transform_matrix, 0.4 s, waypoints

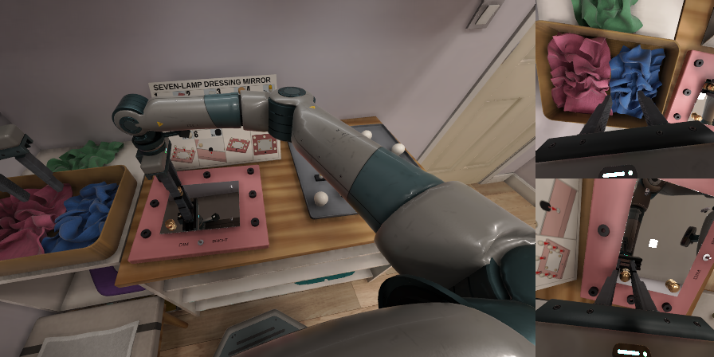R 601 119 58, 0 0 -100, -99 12 0, 33. L 611 413 155, 0 0 -100, 12 -99 0, 60. Base. Head -19 49. Camera 130 -23 568, 62 -21 -76, -33 -95 0
right matrix: -0.118 -0.993 0.004 0.601 -0.993 0.118 -0.005 0.119 0.004 -0.005 -1.000 0.058; gripper: 0.033
left matrix: 0.993 0.118 0.000 0.611 0.118 -0.993 0.001 0.413 0.000 -0.002 -1.000 0.155; gripper: 0.060
base: 0.000 0.000 0.000
head: -0.331 0.856

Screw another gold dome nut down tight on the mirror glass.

right matrix: 0.768 -0.640 0.000 0.600 -0.640 -0.768 -0.001 0.119 0.001 0.001 -1.000 0.058
left matrix: 0.993 0.118 -0.001 0.611 0.118 -0.993 0.001 0.413 0.000 -0.001 -1.000 0.155
